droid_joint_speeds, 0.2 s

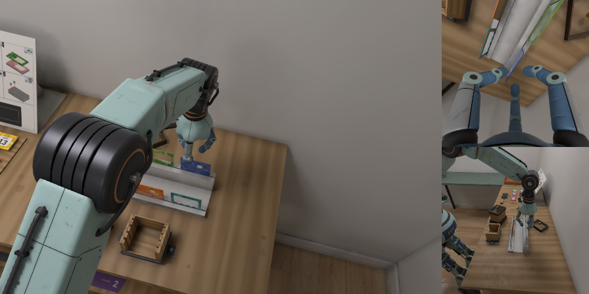R joints 4 41 70 1 62 -8, 601 -45 974, 0 0 -100, 100 6 0, 32, tips 0 -24 146, 21 12 147, -21 12 147. Torso joints 285. Base. Camera 97 -197 1701, 59 9 -80, 28 -95 10

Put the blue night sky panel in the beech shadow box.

[0.04, 0.26, -0.04, 0.01, -0.23, -0.03, 0.84, 0.000, 0.017, 0.000, -0.019, -0.005, 0.000, 0.019, -0.005, 0.000, 0.000, 0.000, 0.000, 0.00]
